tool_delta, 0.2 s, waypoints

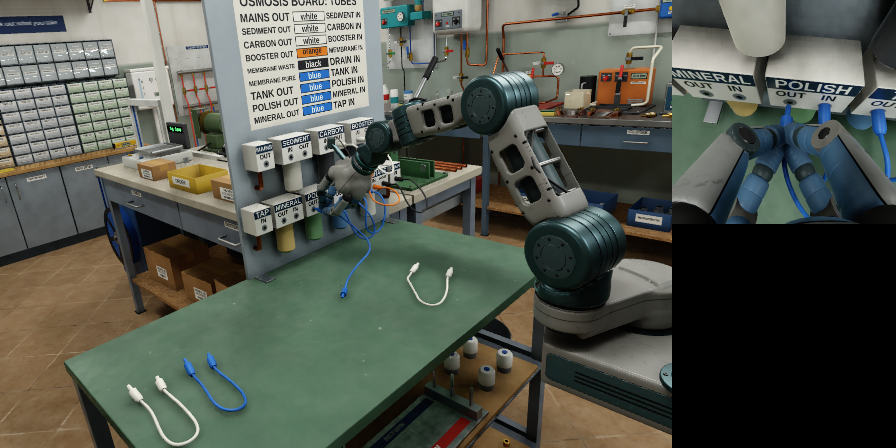R -52 373 1168, -56 70 45, 83 50 25, 1, tips 0 -8 159, 11 0 160, 0 12 157, -13 0 157. Base. Camera 538, -3 34 94, 100 8 0

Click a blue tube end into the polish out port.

R501500501500500500499t500514492i481500489m500486493r514500492 B500500500
